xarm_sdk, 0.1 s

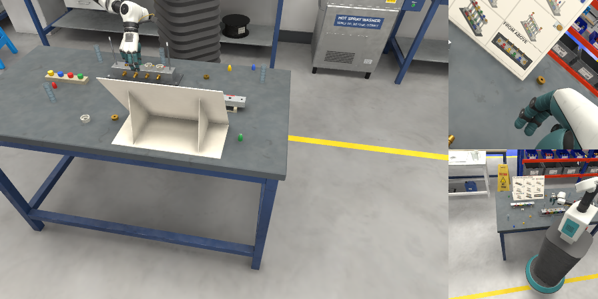R 379 -437 955, 3 2 -100, 83 -56 1, 38, tips 15 20 124, 24 73 126, 6 73 125, -10 40 65, -22 39 57. Base. Camera 1625 -722 1663, -60 36 -71, 50 87 1
arm.set_servo_cartesian([379.1, -437.3, 954.7, 179.2, -2.1, 55.8])
arm.set_gripper_position(335)
arm.move_thumb(15.1, 20.0, 124.3)
arm.move_index(23.9, 73.1, 125.7)
arm.move_middle(5.8, 72.6, 125.1)
arm.move_ring(-10.1, 40.3, 64.7)
arm.move_little(-21.7, 39.2, 56.8)
base.move(0.0, 0.0, 0.0)

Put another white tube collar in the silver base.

arm.set_servo_cartesian([419.3, -483.8, 963.8, 179.3, -1.4, 46.4])
arm.set_gripper_position(338)
arm.move_thumb(14.9, 19.8, 124.3)
arm.move_index(24.0, 73.7, 125.8)
arm.move_middle(6.8, 73.6, 125.1)
arm.move_ring(-10.2, 40.4, 65.4)
arm.move_little(-21.5, 39.2, 58.4)
base.move(0.1, 0.1, 0.0)
